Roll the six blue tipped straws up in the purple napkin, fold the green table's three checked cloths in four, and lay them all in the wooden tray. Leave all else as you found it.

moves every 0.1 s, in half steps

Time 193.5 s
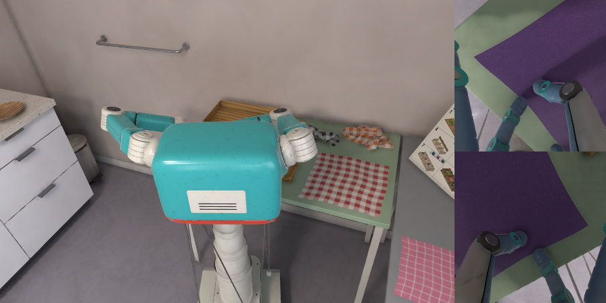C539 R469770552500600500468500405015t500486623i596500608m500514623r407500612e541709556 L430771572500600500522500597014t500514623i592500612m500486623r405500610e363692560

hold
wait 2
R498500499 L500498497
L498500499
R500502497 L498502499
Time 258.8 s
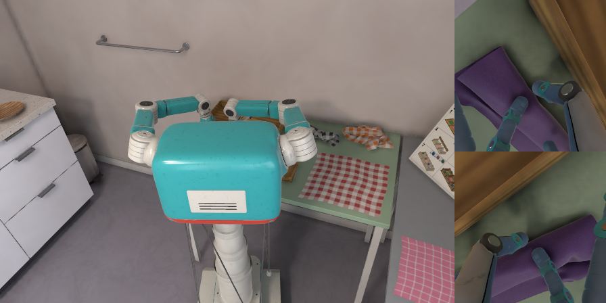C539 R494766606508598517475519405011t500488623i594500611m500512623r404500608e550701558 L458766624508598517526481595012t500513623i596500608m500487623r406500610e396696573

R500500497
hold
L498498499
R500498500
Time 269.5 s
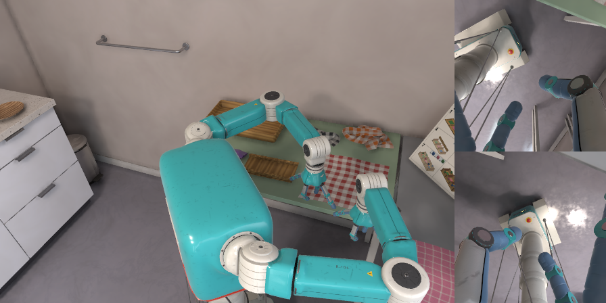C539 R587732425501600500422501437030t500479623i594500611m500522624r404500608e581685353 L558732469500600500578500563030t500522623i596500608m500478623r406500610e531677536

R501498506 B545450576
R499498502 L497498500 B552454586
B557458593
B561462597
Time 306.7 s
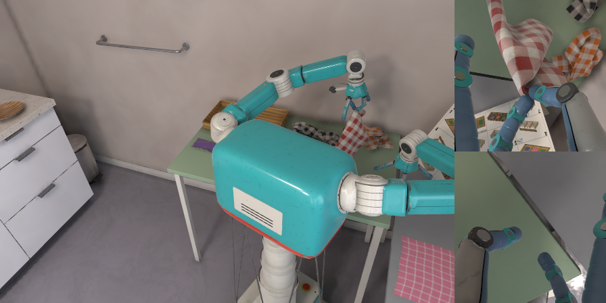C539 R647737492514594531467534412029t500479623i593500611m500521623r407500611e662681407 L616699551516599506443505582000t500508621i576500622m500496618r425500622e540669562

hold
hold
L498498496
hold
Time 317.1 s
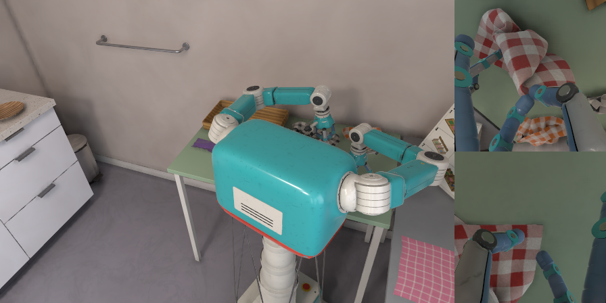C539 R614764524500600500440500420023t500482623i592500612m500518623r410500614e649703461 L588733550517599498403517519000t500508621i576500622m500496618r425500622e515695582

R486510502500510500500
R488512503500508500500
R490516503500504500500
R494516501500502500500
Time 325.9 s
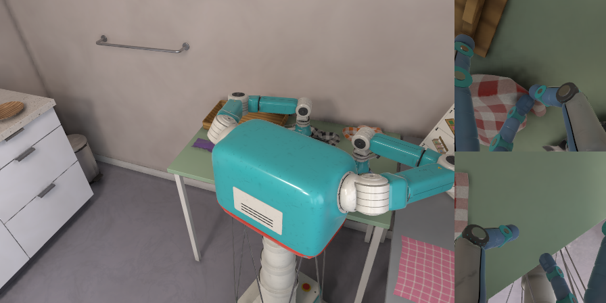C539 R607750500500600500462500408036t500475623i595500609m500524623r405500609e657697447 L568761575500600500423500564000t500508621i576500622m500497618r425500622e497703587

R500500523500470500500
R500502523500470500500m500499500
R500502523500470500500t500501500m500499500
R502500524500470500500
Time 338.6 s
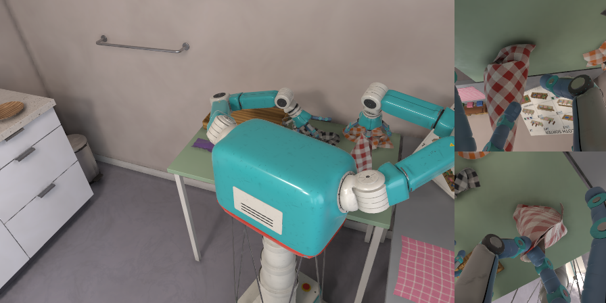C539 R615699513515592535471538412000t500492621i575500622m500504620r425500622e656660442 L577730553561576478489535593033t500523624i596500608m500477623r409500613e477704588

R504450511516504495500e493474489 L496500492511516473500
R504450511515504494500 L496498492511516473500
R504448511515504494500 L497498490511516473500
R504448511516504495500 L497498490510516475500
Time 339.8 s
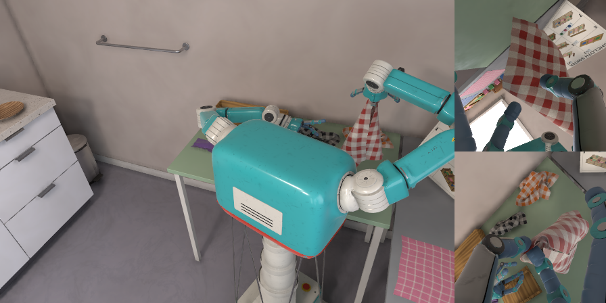C539 R619668521528573562470568433000t500492621i575500622m500504620r425500622e652648438 L576730548585538463539504592033t500523624i596500608m500477623r409500613e460714582

R502476504507502498500 L498498496504508488500e494502498
R500486500 L498498499502504494500
hold
Rm500467464
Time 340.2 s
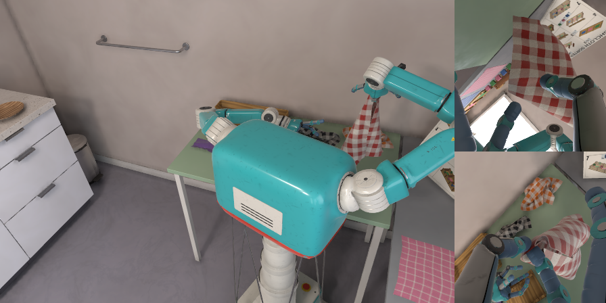C539 R619665522530571564470570436000t500492621i575500622m500504620r425500622e652647438 L576730548585534460542500591033t500523624i596500608m500477623r409500613e459715582

hold
hold
hold
hold
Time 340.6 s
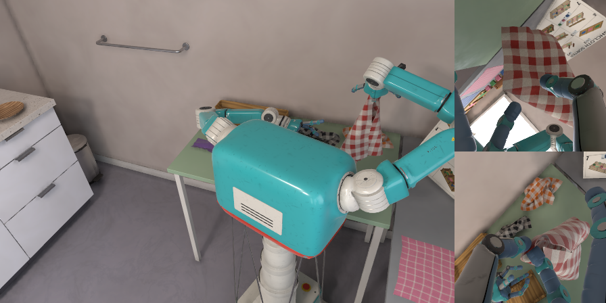C539 R619665522530571564470570436000t500492621i575500622m500504619r425500622e652647438 L576730548585534460542500591033t500523624i596500608m500477623r409500613e459715582

hold
hold
hold
hold
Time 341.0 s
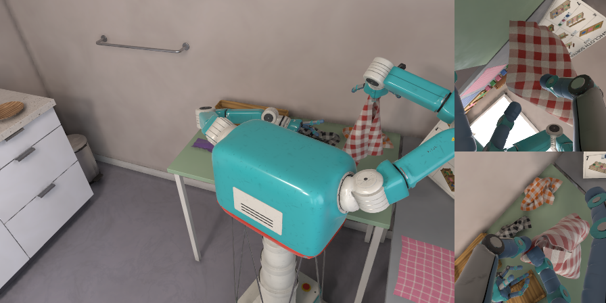C539 R619665522530571564470570436000t500492621i575500622m500504619r425500622e652647438 L576730548585534460542500591033t500523624i596500608m500477623r409500613e459715582

hold
hold
hold
hold
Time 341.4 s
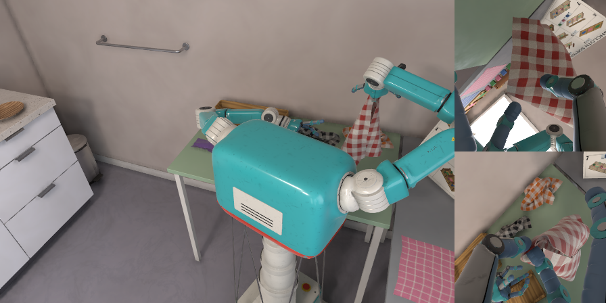C539 R619665522530571564470570436000t500492621i575500622m500504619r425500622e652647438 L576730548585534460542500591033t500523624i596500608m500477623r409500613e459715582

hold
hold
hold
hold
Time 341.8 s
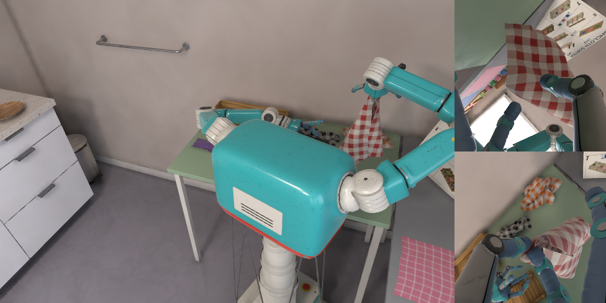C539 R619665522530571564470570436000t500492621i575500622m500504619r425500622e652647438 L576730548585534460542500591033t500523624i596500608m500477623r409500613e459715582

hold
hold
hold
hold
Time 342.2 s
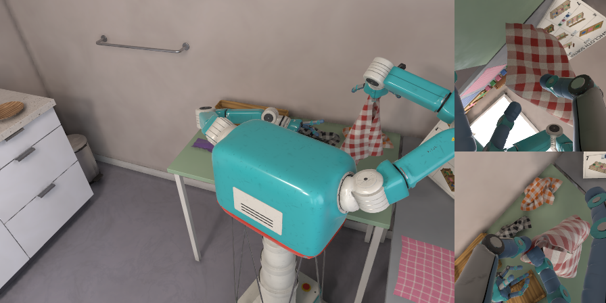C539 R619665522530571564470570436000t500492621i575500622m500504619r425500622e652647438 L576730548585534460542500591033t500523624i596500608m500477623r409500613e459715582

hold
hold
hold
hold
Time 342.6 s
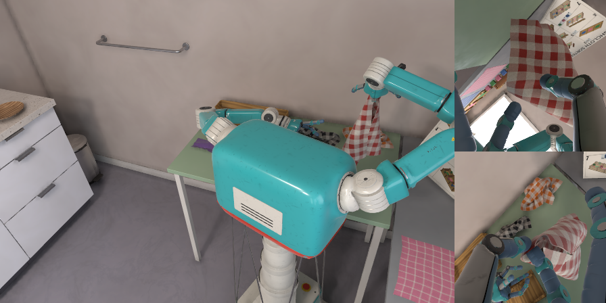C539 R619665522530571564470570436000t500492621i575500622m500504619r425500622e652647438 L576730548585534460542500591033t500523624i596500608m500477623r409500613e459715582

hold
hold
hold
hold
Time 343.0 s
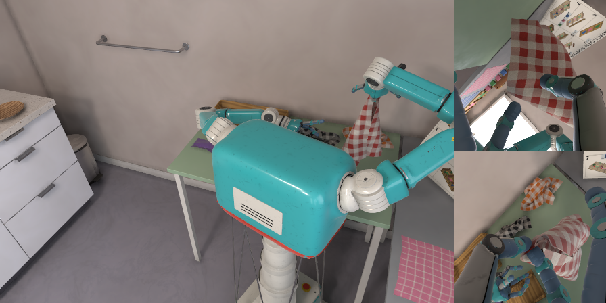C539 R619665522530571564470570436000t500492621i575500622m500504619r425500622e652647438 L576730548585534460542500591033t500523624i596500608m500477623r409500613e459715582

hold
hold
hold
hold
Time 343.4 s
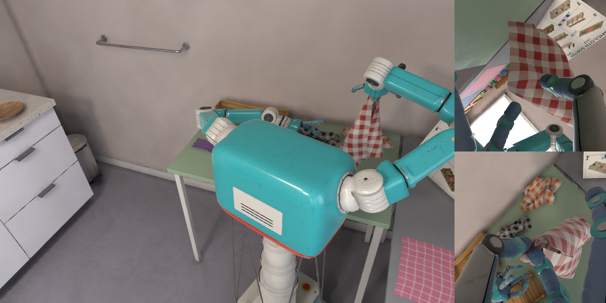C539 R619665522530571564470570436000t500492621i575500622m500504619r425500622e652647438 L576730548585534460542500591033t500523624i596500608m500477623r409500613e459715582

hold
hold
hold
hold
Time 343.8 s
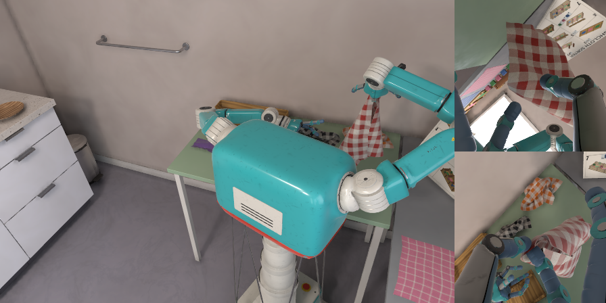C539 R619665522530571564470570436000t500492621i575500622m500504619r425500622e652647438 L576730548585534460542500591033t500523624i596500608m500477623r409500613e459715582

hold
R498496499500504503500
R500496500499508507500
R500498500497512510500
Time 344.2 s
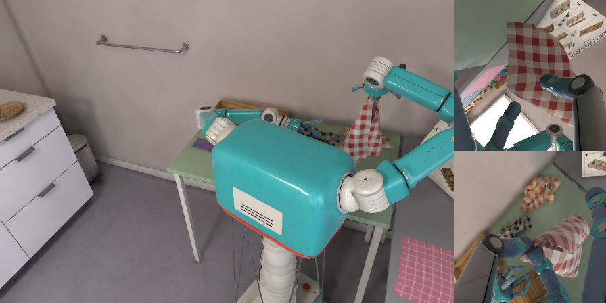C539 R619664522530572563466569436000t500492621i575500622m500504619r425500622e652647439 L576730548585534460542500591033t500523624i596500608m500477623r409500613e459715582

R500498497496516515500
R500496497495520516500
R500496497495522516500
R500496500495522519500
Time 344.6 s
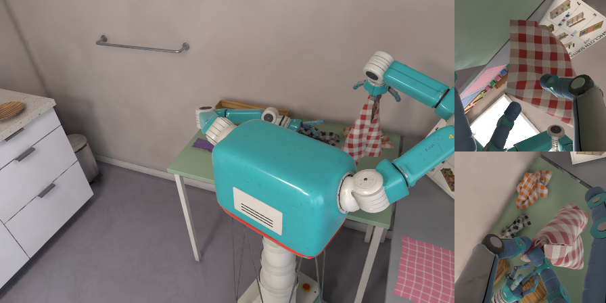C539 R620665522529578556449562440000t500492621i575500622m500504619r425500622e650646441 L576730548585534460542500591033t500523624i596500608m500477623r409500613e459715582

R500496500495522519500
R501496498495524519500
R501496498495522519500e494492505
R501496498495522519500
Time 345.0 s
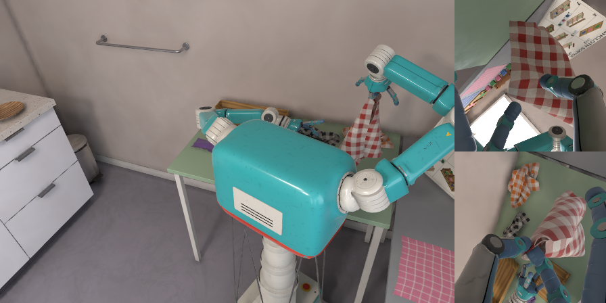C539 R620665522526583549433552447000t500492621i575500622m500504619r425500622e649645443 L576730548585534460542500591033t500523624i596500608m500477623r409500613e459715582

R501496498495522519500
R501498498494522518500
R501498498494524518500
R501498498495524516500
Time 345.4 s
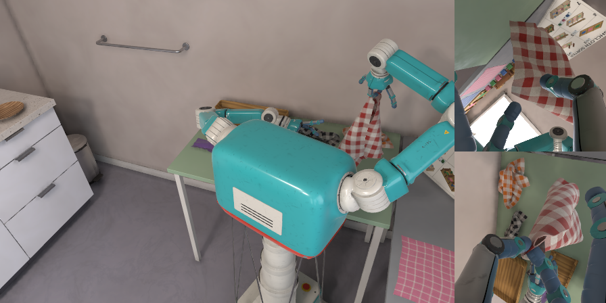C539 R620665521522588541418540458000t500492621i575500622m500504619r425500622e648645445 L576729547585534460542500591033t500523624i596500608m500477623r409500613e459715582

R500496500498524516500
R500496497496526515500
R501496498496526512500
R500496500497526510500
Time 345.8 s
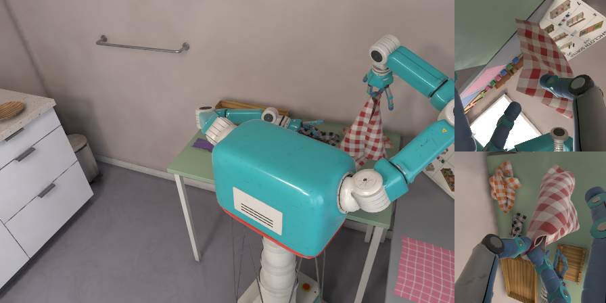C539 R621665521518592535408528474000t500492621i575500622m500504619r425500622e647644447 L576730548585534460542500591033t500523624i596500608m500477623r409500613e459715582

R498498499497528510500
R500498497497528510500
R501496498496528512500
R501496498496528512500
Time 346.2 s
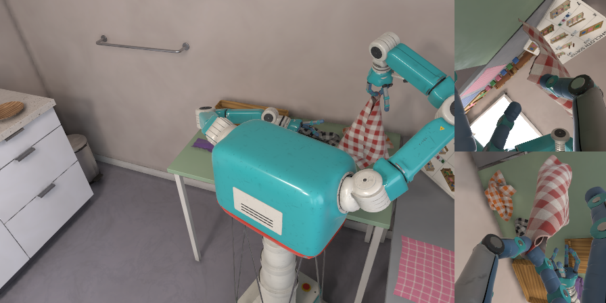C539 R621665521517595528402518496000t500492621i575500622m500504619r425500622e646643449 L576730548585534460542500591033t500523624i596500608m500477623r409500613e459715582

R500498500497528510500e492490504
R498498499497526510500e490482497
R500496497496526512500e489480494
R504496498496528512500
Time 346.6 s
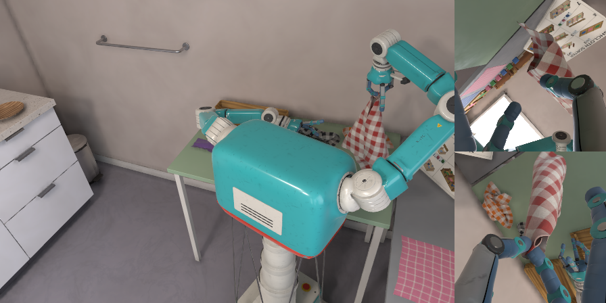C539 R621665521514597522402510516000t500492621i575500622m500504620r425500622e644640449 L576730548585534460542500591033t500523624i596500608m500477623r409500613e459715582

R503496500497528510500
R500498500497528510500
R498498499497526510500
R500496497495526509500
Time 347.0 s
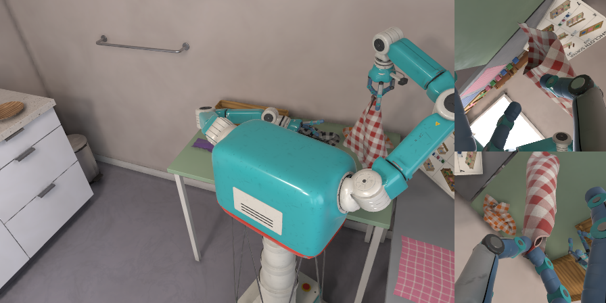C539 R621665521510598517407503536000t500492621i575500622m500504620r425500622e643640450 L576730548585534460542500591033t500523624i596500608m500477623r409500613e459715582

R500496497495528509500
R498496499497530508500
R498498499496530505500
R498498499496528505500e492490504
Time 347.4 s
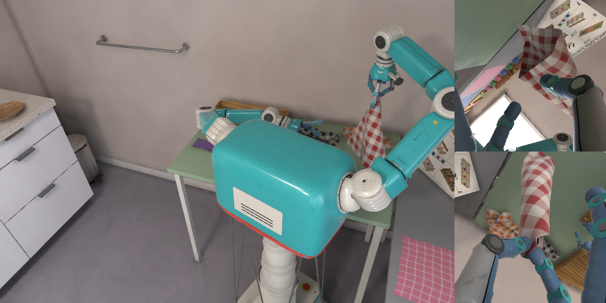C539 R621665521507599512417499556000t500492621i575500622m500504619r425500622e642639451 L576730548585534460542500591033t500523624i596500608m500477623r409500613e459715582

R498496499496528505500
R498496499498530503500
R500498500495530504500
R500498500495528504500e489488501
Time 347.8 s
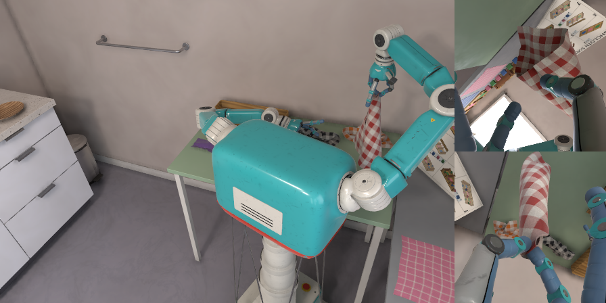C539 R621665521506600508432499573000t500492621i575500622m500504619r425500622e640638453 L576730548585534460542500591033t500523624i596500608m500477623r409500613e459715582

R498496499496528505500e486480495
R498496496496530505500
R500496497496530505500
R500498500496528505500
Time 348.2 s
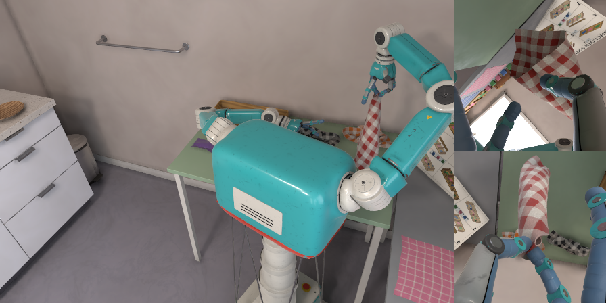C539 R621665521504600503450499586000t500492621i575500622m500504619r425500622e638635453 L576730547585534460542500591033t500523624i596500608m500477623r409500613e459715582

R500498500498528503500
R498496499498526503500
R498496499498524503500
R501498498498518503500
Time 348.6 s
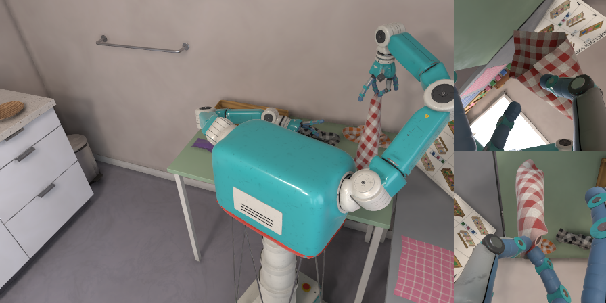C539 R621664521501600501468499595000t500492621i575500622m500504619r425500622e637635454 L576730548585534460542500591033t500523624i596500608m500477623r409500613e459715582

R501498498498514503500
Rm500467465e496494499
R497496498
hold
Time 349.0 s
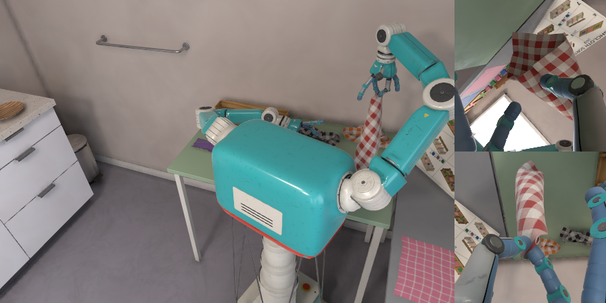C539 R621665521500600500474500597000t500492621i575500622m500503619r425500622e636634453 L576730548585534460542500591033t500523624i596500608m500477623r409500613e459715582

hold
hold
hold
hold
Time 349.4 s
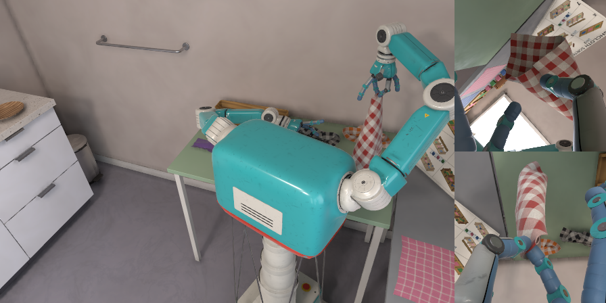C539 R621665521500600500474500597000t500492621i575500622m500503619r425500622e637634453 L576730548585534460542500591033t500523624i596500608m500477623r409500613e459715582

hold
hold
hold
hold
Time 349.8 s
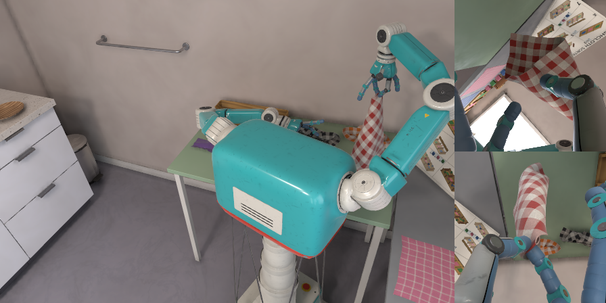C539 R621665521500600500474500597000t500492621i575500622m500503619r425500622e637634453 L576730548585534460542500591033t500523624i596500608m500477623r409500613e459715582

hold
hold
hold
hold
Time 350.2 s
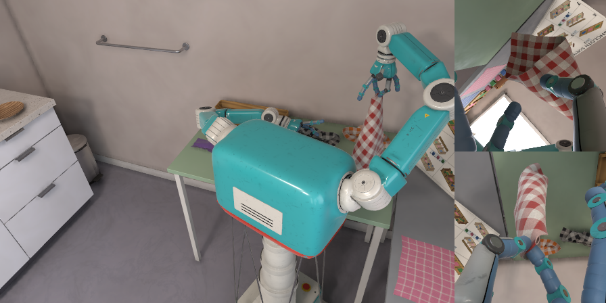C539 R621665521500600500474500597000t500492621i575500622m500503619r425500622e637634453 L576730548585534460542500591033t500523624i596500608m500477623r409500613e459715582

hold
hold
hold
hold
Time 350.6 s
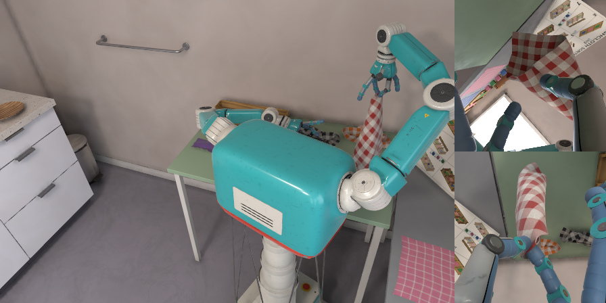C539 R621665521500600500474500597000t500492621i575500622m500503619r425500622e637634453 L576730548585534460542500591033t500523624i596500608m500477623r409500613e459715582

hold
hold
hold
hold
hold
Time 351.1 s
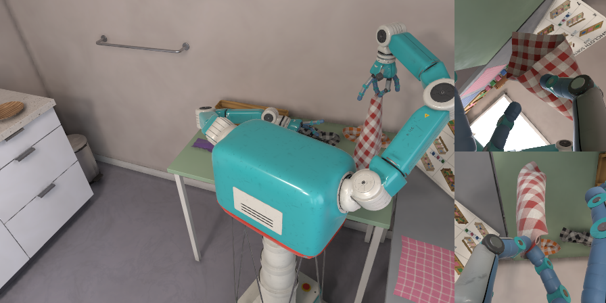C539 R621665521500600500474500597000t500492621i575500622m500503619r425500622e637634453 L576730548585534460542500591033t500523624i596500608m500477623r409500613e459715582

R498490499e505506506 L500492497
R498478499e512510514 L500478497e501490496
R498466499e514502518 L500464497e501480493
R498454499e510492520 L498454499e499470494
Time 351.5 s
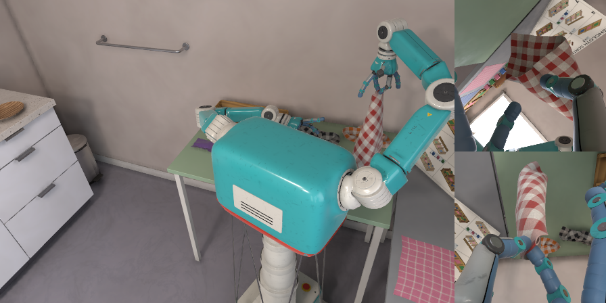C539 R621661521500600500474500597000t500492621i575500622m500503619r425500622e638635456 L576725547585534460542500591033t500523624i596500608m500477623r409500613e459712581

R497442498e502484520 L498444499e502462497
R498450499e501480516 L498450499e502464497
R498458499e501472508 L498456499e501468496
R500460497e500466503 L498460499e501468496
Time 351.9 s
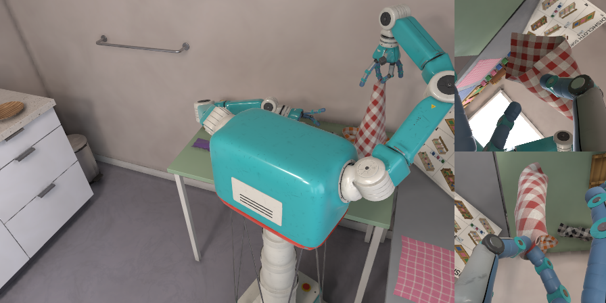C539 R621651521500600500474500597000t500492621i575500622m500503619r425500622e639630459 L576716547585534460542500591033t500523624i596500608m500477623r409500613e460704581

R498460499e499464502 L500460497e501468496
R498460499e499462502 L500460497e501468496
R498458499e497460500 L498458499e501466496
R498460499e500462500 L498460499e501468496
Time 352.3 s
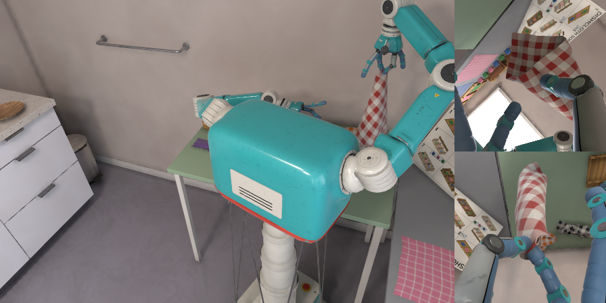C539 R621642521500600500474500597000t500492621i575500622m500503619r425500622e639622459 L576707547585534460542500591033t500523624i596500608m500477623r409500613e460697580

R498460499e500462500 L498460499e501468496
R498466499e503464500 L498464499e499472494
R500478497e504472498 L498478499e501482493
Re504488498 Le499494494
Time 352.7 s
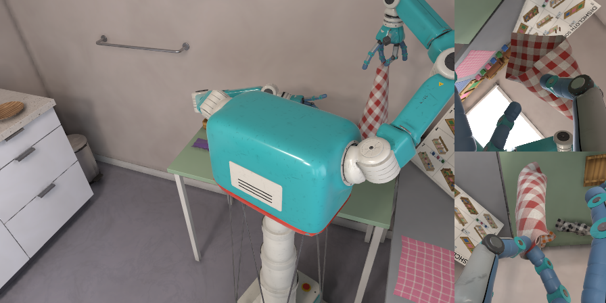C539 R621635521500600500474500597000t500492621i575500622m500503619r425500622e639614458 L576700547585534460542500591033t500523624i596500608m500477623r409500613e459691579

hold
hold
R498494499
hold
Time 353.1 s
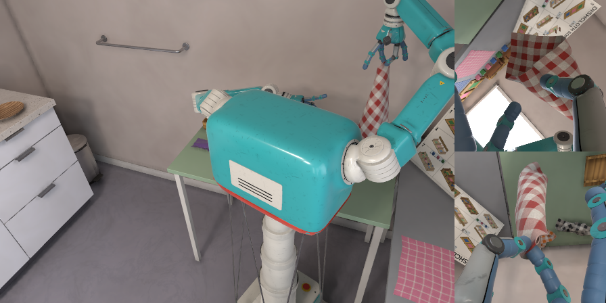C539 R622635521500600500474500597000t500492621i575500622m500503619r425500622e639614458 L576700547585534460542500591033t500523624i596500608m500477623r409500613e459691579

hold
hold
L503496500496498499500t500503500m500497500
L507498501490496500500
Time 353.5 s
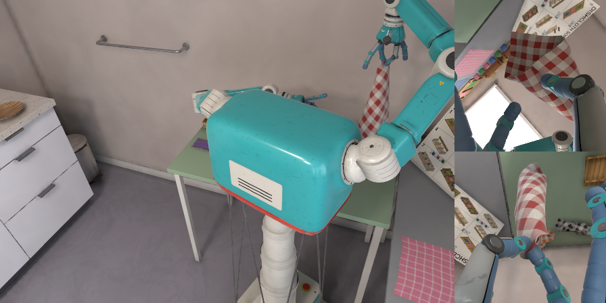C539 R622635521500600500474500597000t500492621i575500622m500503619r425500622e639614458 L576700548586533460541501591034t500524624i596500608m500476623r409500613e460691579

L512500501484494501500
L514502501480490500500
L519502502478488498500
L520502503476488499500
